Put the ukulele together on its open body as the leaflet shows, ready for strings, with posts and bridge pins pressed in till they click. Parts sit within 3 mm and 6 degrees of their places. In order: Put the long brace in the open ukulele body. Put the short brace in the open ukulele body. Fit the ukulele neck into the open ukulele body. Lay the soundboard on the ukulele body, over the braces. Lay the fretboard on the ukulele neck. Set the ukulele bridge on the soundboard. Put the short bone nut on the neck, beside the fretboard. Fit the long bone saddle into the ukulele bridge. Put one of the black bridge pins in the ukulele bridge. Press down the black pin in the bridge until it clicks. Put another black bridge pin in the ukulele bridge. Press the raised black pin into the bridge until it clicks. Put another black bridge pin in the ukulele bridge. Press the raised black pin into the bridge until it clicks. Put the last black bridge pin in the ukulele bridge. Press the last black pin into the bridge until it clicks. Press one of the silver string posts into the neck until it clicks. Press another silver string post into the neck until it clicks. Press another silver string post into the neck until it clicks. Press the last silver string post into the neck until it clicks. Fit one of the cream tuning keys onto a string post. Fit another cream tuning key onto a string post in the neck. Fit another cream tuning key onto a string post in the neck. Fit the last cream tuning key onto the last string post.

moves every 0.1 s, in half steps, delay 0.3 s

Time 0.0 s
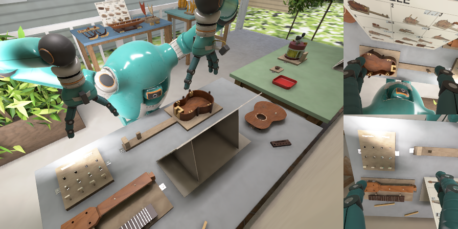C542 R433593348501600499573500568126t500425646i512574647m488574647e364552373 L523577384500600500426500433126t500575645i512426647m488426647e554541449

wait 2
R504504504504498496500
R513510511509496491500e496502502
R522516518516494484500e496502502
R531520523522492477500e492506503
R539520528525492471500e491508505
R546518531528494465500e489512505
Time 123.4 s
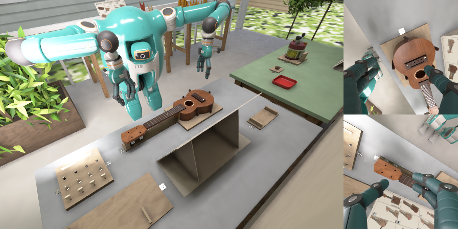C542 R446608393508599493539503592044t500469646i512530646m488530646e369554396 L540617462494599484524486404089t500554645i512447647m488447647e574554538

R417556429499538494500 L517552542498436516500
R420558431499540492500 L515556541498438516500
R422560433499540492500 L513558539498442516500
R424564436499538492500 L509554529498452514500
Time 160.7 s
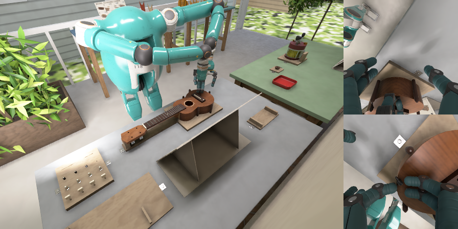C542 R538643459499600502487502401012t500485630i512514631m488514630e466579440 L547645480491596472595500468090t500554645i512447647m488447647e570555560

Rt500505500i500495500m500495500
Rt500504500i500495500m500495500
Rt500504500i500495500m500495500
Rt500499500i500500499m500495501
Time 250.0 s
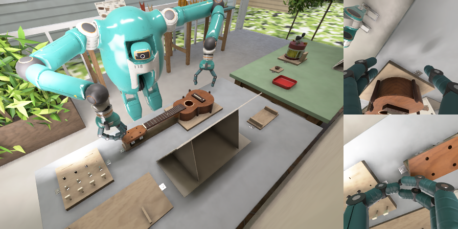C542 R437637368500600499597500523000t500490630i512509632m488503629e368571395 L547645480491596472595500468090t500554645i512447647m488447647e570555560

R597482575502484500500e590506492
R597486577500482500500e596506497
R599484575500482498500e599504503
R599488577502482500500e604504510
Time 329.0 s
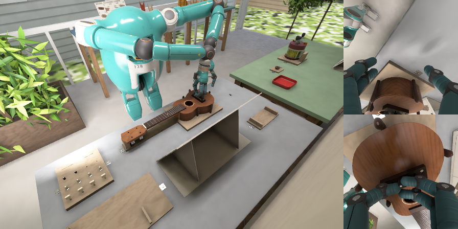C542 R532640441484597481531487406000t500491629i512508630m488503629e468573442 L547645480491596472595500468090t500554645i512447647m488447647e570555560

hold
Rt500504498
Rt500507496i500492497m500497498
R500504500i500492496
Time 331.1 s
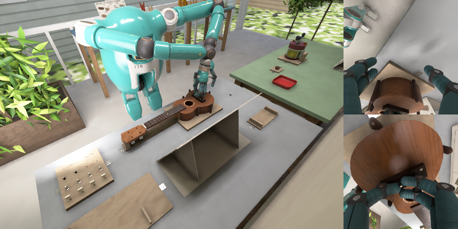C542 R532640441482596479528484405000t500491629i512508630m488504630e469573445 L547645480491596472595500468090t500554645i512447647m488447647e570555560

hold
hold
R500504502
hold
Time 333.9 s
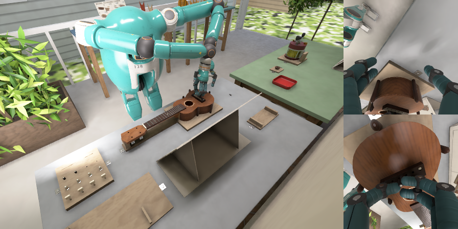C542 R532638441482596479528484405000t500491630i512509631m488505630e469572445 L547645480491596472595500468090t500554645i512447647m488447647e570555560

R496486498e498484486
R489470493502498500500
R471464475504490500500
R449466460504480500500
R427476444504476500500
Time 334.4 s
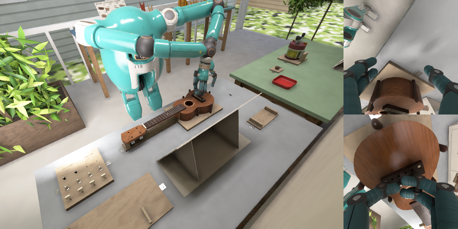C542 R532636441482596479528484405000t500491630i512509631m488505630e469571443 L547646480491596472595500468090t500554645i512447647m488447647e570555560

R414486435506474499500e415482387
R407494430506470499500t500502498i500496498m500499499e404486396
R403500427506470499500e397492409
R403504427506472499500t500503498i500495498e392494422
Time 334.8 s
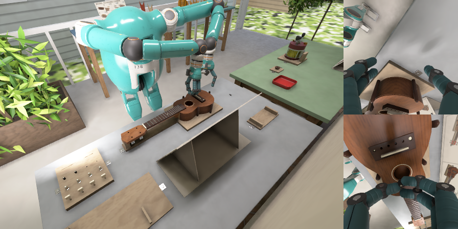C542 R519630431486597479542486410000t500491630i512509631m488505630e459566424 L547645480491596472595500468090t500554645i512447647m488447647e570555560

R403508427506472499500t500502498i500496498e390496434
R405510426504472500500t500501499
R405508426502474500500
R403512427502474500500t500502499
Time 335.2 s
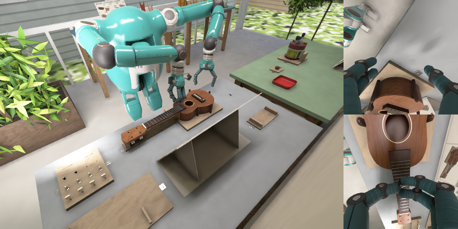C542 R498630415492598480561489421000t500491629i512508631m488505630e436563403 L547645480491596472595500468090t500554645i512447647m488447647e570555560

R405512426502476500500
R405512426502476500500e388490487
R405512428502476500500e389488495
R405514428502476500500e390492505
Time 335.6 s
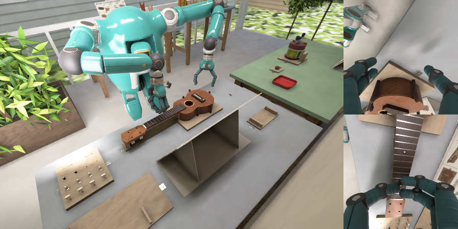C542 R477632398497598480575489435000t500490629i512508631m488505629e410563393 L547645480491596472595500468090t500554645i512447647m488447647e570555560

R405516426502476500500e395494512
R407514426500474498500e401490517
R405520428500474498500e408492523
R405520428500474498500e416492526
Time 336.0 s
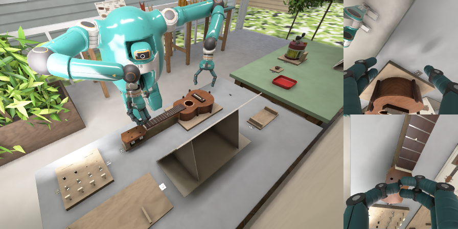C542 R456635382502598481586489450000t500490629i512508631m488505629e385561392 L547645480491596472595500468090t500554645i512447647m488447647e570555560

R405518426498472498500
R405524428498470498500
R407524428498470496500
R409530430498470496500
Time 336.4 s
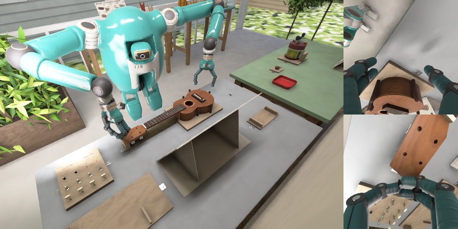C542 R435639366507598482594488468000t500490629i512508631m488504629e365559396 L547645480491596472595500468090t500554645i512447647m488447647e570555560

R414534433498472498500
R429536446498474498500
R445538458498478498500
R465534472496486498500
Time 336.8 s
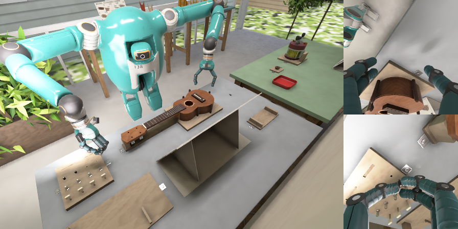C542 R415645351513598483598485490000t500490629i512508631m488504629e353560402 L547645480491596472595500468090t500554645i512447647m488447647e570555560

R482526486498494500500
R493514495
hold
hold
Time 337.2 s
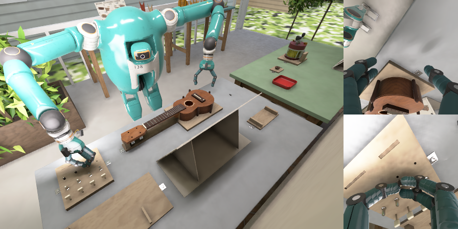C542 R405653342516597483599484503000t500490629i512508631m488504629e351564403 L547645480491596472595500468090t500554645i512447647m488447647e570555560

R502504502502498496500
R504508500503498494500e504500500
R502510500504500496500
R502506500502500498500
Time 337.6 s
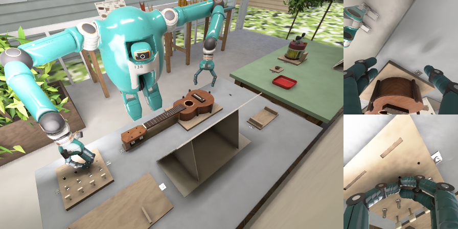C542 R404654342517597484599484504000t500490629i512508631m488504629e351565403 L547645480491596472595500468090t500554645i512447647m488447647e570555560

hold
R500500500
hold
hold
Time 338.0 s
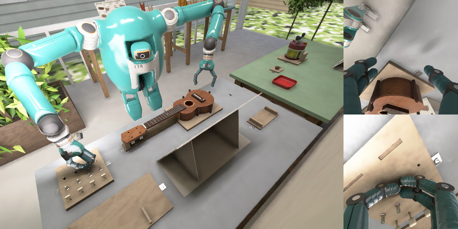C542 R405656342519597486598481504000t500490629i512508631m488504629e352566403 L547646480491596473595500468090t500554645i512447647m488447647e570555560

R500502500
hold
R500504500
R500504500
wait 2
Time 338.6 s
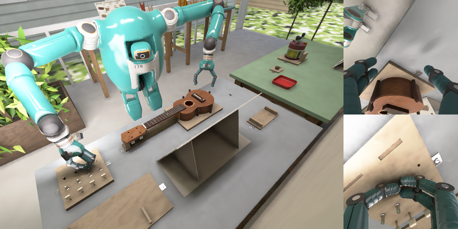C542 R405656342520597486598481504000t500490629i512508631m488504629e352566403 L547645480491596472595500468090t500554645i512447647m488447647e570555560

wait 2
R500502500
hold
Rt500501499i500497498
Rt500501500i500499500
Rt500499500i500501500m500501500
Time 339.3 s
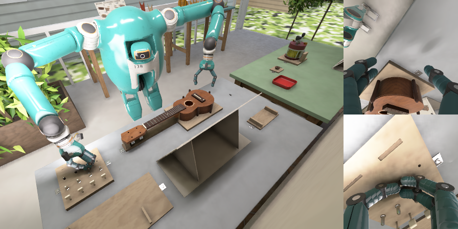C542 R405656342520597486598481504000t500490629i512508631m488504629e352566402 L547645480491596472595500468090t500554645i512447647m488447647e570555560

Rt500498500i500502500m500503500
Rt500496500i500503500m500504500
Rt500495500i500504499m500505500
hold
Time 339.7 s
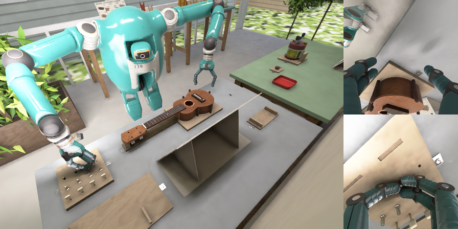C542 R405656342520597486598481504000t500490629i512509631m488505629e352566402 L547645480491596472595500468090t500554645i512447647m488447647e570555560

Rt500496501i500502500
Rt500497501
Rt500497501
hold
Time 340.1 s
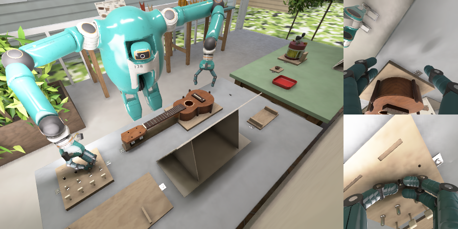C542 R405656342520597486598481504008t500486629i512513631m488510629e352566402 L547645480491596472595500468090t500554645i512447647m488447647e570555560

hold
Rt500505501i500494499m500496501
hold
Ri500495500m500496501
Rt500504500i500495500m500496500
Rt500500499i500499500m500500499
Rt500502498i500498498m500499499
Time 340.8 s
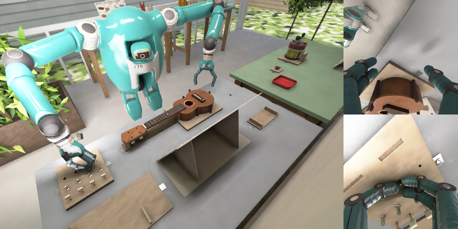C542 R405656342519597486598481504003t500488629i512509630m488507630e352566402 L547645480491596472595500468090t500554645i512447647m488447647e570555560

Rm500499499
Rt500503498i500498498
Ri500496498m500498499
Rt500503499
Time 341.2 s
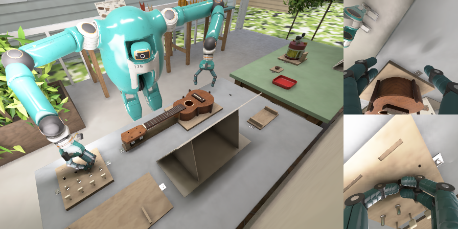C542 R405656342519597486598481504001t500489629i512509630m488505630e352566402 L547645480491596472595500468090t500554645i512447647m488447647e570555560

R500498500
R500494500i500496499
Rt500504498
R500496500
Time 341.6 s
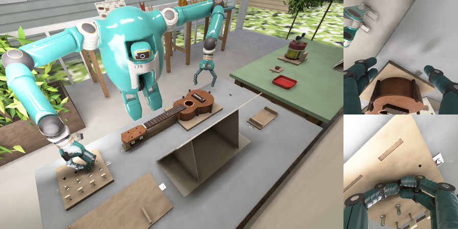C542 R405656342520597486598481504000t500489629i512509630m488504629e352566402 L547645480491596472595500468090t500554645i512447647m488447647e570555560

R500498500
hold
hold
Rt500506497i500493497m500497499
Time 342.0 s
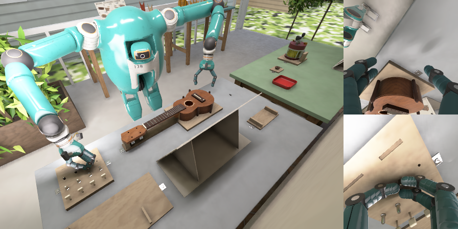C542 R405656342520597486598481504000t500489629i512509631m488504629e352566403 L547645480491596472595500468090t500554645i512447647m488447647e570555560

Rt500509495i500491495m500495498
Rt500509494
Rt500510494i500490494m500496498
Rt500507496i500492496m500499500
Rt500504498i500494497m500502501
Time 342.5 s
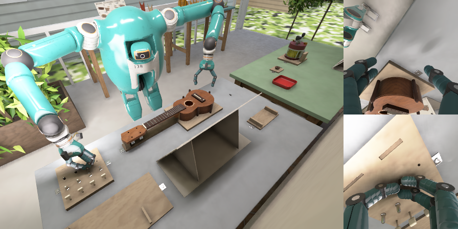C542 R404655342520597486598481504000t500490630i512509631m488501628e352566403 L547645480491596472595500468090t500554645i512447647m488447647e570555560

hold
hold
hold
R502498500
R502490500t500503498i500495497m500501501
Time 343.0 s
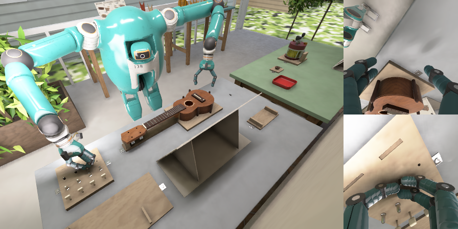C542 R404655342520597486598481504000t500490630i512509631m488501628e352566403 L547645480491596472595500468090t500554645i512447647m488447647e570555560

R504478504
R516464512500504500500
R529454525502510500500
R553450544504516500500
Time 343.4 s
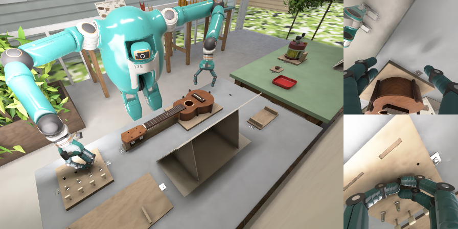C542 R405654342520597486598481504000t500490630i512509631m488502629e351565403 L547645480491596472595500468090t500554645i512447647m488447647e570555560

R573452560504524502500i500496498
R586460569504528502500
R593466574504528500500
R594470578504528500500e544490477
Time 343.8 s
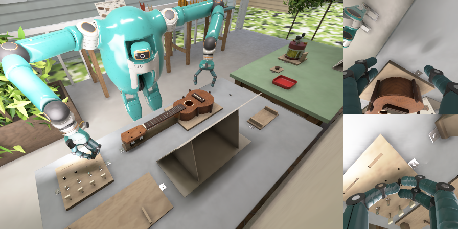C542 R414644350519597485598481495000t500490630i512509631m488502629e350560404 L547645480491596472595500468090t500554645i512447647m488447647e570555560

R596474578502526500500
R596478578502526500500
R596478578504526500500
R596482578504524500500
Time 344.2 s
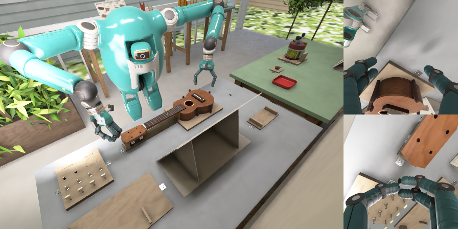C542 R434637366515598484595481474000t500490630i512509631m488502629e357558400 L547646480491596473595500468090t500554645i512447647m488447647e570555560

R596484578502524500500e596506475
R597486577502524500500e604502480
R597488577502524500500
R596490578502524500500
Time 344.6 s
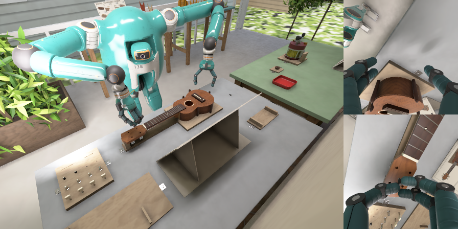C542 R455632383512598483588481457000t500490630i512509631m488502629e372559394 L547645480491596472595500468090t500554645i512447647m488447647e570555560

R596490578502524500500
R598492579500524500500
R598494579500524500500e622502526
R596496580500524498500e619500537
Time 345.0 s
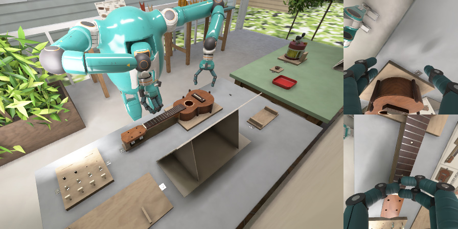C542 R476630400509598482579482441000t500490630i512509631m488502629e396561391 L547645480491596473595500468090t500554645i512447647m488447647e570555560

R596498580500526498500e614506547
R596502578500526498500e611510558
R597504577500526498500e608510568
R595512576500528498500e601514577
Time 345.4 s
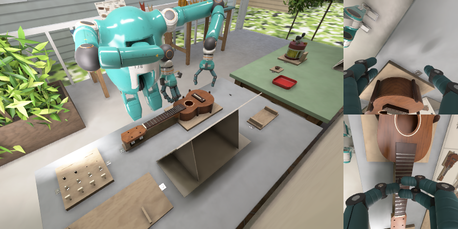C542 R497629418506598481566482427000t500490630i512509631m488502629e423562397 L547645480491596473595500468090t500554645i512447647m488447647e570555560

R589518572500528498500t500504498i500495498e592516582
R576524562500524498500t500504497m500499499
R558532548500520498500t500505497i500494497
R537528528498512496500
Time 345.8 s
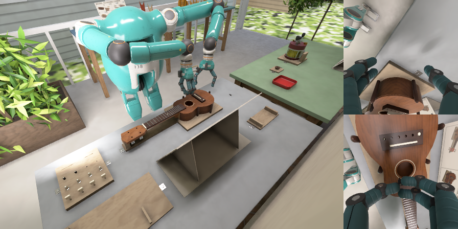C542 R518630435502598481549482415000t500490630i512509631m488502629e448564412 L547645480491596473595500468090t500554645i512447647m488447647e570555560

R520524514t500506496m500499499
R507516505500500498500
Rt500504497m500500501
Rt500503498i500496498m500501501
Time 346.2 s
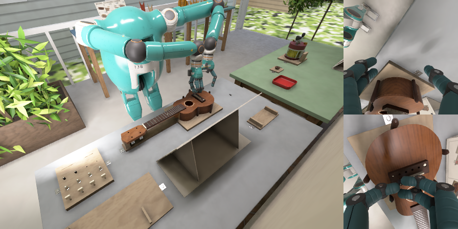C542 R530636444500598480538481409000t500490630i512509631m488502629e461569427 L547645480491596472595500468090t500554645i512447647m488447647e570555560

R500500500
R502500500500500502500
R502498498499500508500
R502498498498500514500
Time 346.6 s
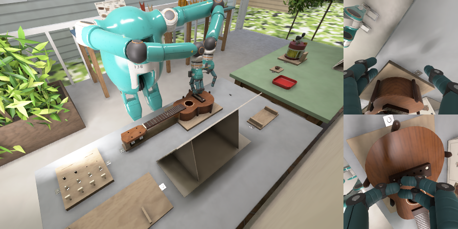C542 R530638444501598480538481410000t500490630i512509631m488502629e461570428 L547645480491596472595500468090t500554645i512447647m488447647e570555560

R504498498498500516500
R504498498498500514500
R502500498497500508500
hold
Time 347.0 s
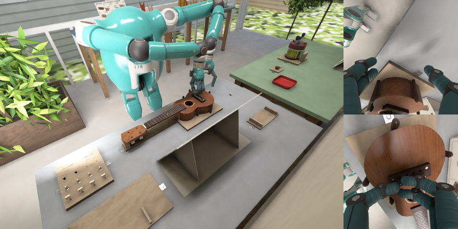C542 R530638444494598479539483410000t500490630i512509631m488502629e463570431 L547645480491596472595500469090t500554645i512447647m488447647e570555560

R500502498
hold
hold
hold
R498502500
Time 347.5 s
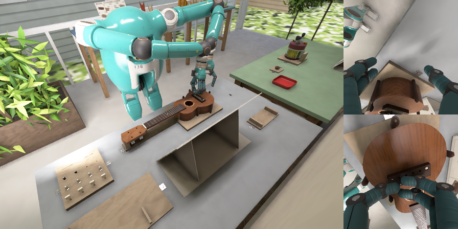C542 R530638444488597478540484410000t500490630i512509631m488502629e466570436 L547645480491596472595500468090t500554645i512447647m488447647e570555560

hold
R498502500
hold
hold
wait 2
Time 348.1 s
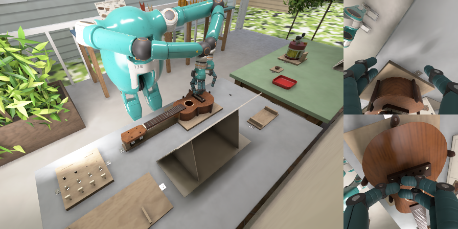C542 R530638444488597478540484410000t500490630i512509631m488502629e466571436 L547645480491596472595500468090t500554645i512447647m488447647e570555560

R500498500
R500494500
hold
hold
hold
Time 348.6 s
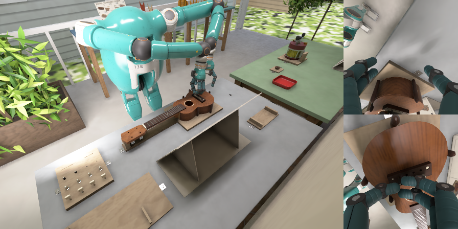C542 R530638444488597478540484410000t500490630i512509631m488502629e466571436 L547645480491596472595500468090t500554645i512447647m488447647e570555560

R502500500499492506500
R502500500497482510500
R502500500495476513500
R502498500495470513500
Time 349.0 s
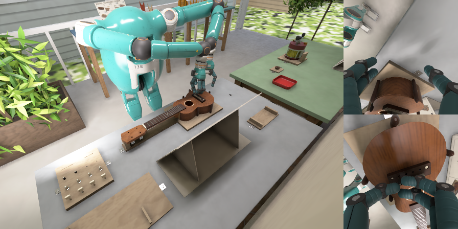C542 R530637443488597477541484410000t500490630i512509631m488502629e466570436 L547645480491596472595500468090t500554645i512447647m488447647e570555560

R502498500495468513500
R502498498494468515500
R504498498494470515500
R504500500495472513500
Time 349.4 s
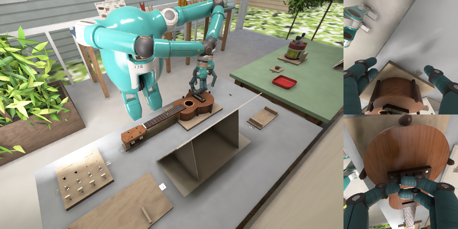C542 R530637443484595472559486421000t500490630i512509631m488502629e468570441 L547645480491596472595500468090t500554645i512447647m488447647e570555560

R502500500495478511500
R500498500497484506500
hold
hold
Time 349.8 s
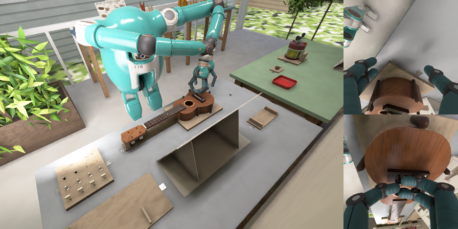C542 R531637443481591464576491436000t500490630i512509631m488502629e470570446 L547645480491596472595500468090t500554645i512447647m488447647e570555560

R500504500
R500506500
hold
hold
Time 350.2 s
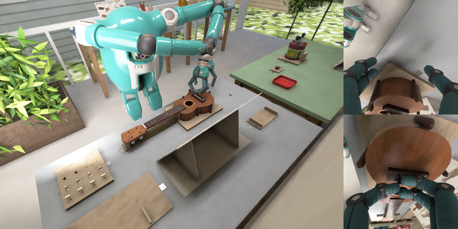C542 R531637443481591462580491440000t500490630i512509631m488502629e471570447 L547645480491596472595500468090t500554645i512447647m488447647e570555560

hold
hold
R500502500
hold
R500504500
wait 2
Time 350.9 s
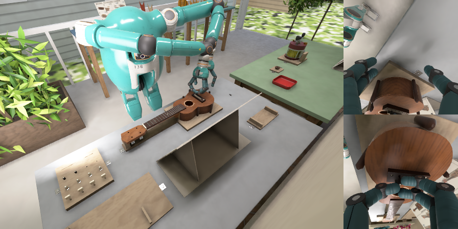C542 R531637443481591462579491440000t500490630i512509631m488502629e471571447 L547645480491596472595500468090t500554645i512447647m488447647e570555560

hold
hold
hold
R500502500
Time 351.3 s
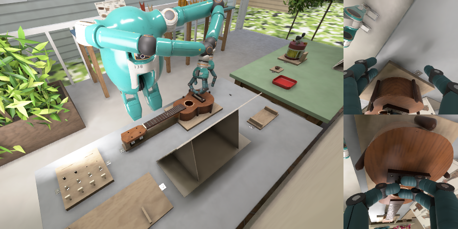C542 R531638443481591462579491440000t500490630i512508631m488502629e471571447 L547645480491596472595500468090t500554645i512447647m488447647e570555560

hold
hold
Ri500494497
Rt500505497i500493496m500498499
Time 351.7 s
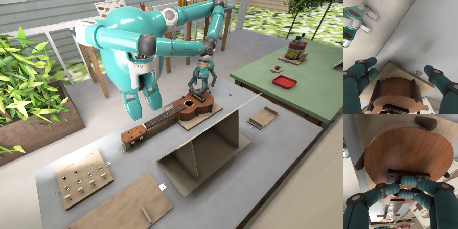C542 R531638443481591462579491440000t500490630i512508631m488502629e471571447 L547645480491596472595500468090t500554645i512447647m488447647e570555560

Rt500507496i500491495m500496498
Rt500508495m500496497
Rt500509495i500490494m500496498
Rm500497498
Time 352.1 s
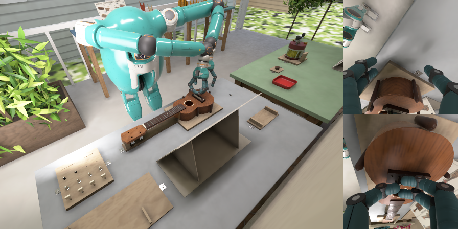C542 R531638443481591462579491440000t500490630i512508631m488502629e471571447 L547645480491596472595500468090t500554645i512447647m488447647e570555560

Rt500508495
Rt500509495i500489494m500497498
Rt500509494i500488493
R500502500t500510494m500496498
R500504500
R500506500
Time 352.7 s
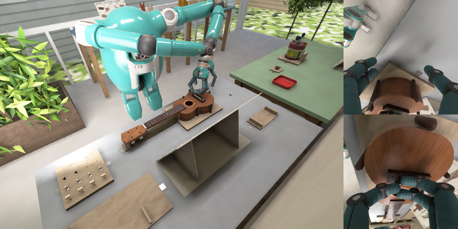C542 R531638443481591462579491440000t500491630i512508631m488500628e471571447 L547645480491596472595500468090t500554645i512447647m488447647e570555560

R500506502
R500506502500500502500
R500508502
hold
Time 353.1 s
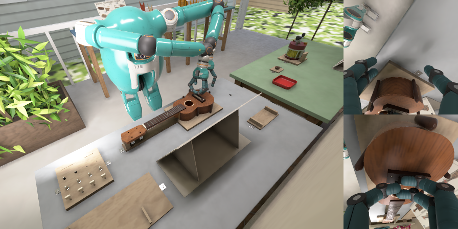C542 R531638443481591462579491440000t500491630i512509631m488499628e471571447 L547645480491596472595500468090t500554645i512447647m488447647e570555560

hold
hold
R500506502t500511493i500486492m500495497
R500508502m500495496
